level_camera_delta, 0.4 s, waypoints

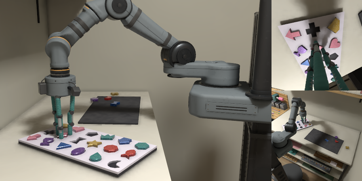R -253 346 942, 0 100 0, 3 0 100, 32. Base. Camera 1197, 0 20 98, 100 0 0

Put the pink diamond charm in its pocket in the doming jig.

R499501500500500500515 B500500500
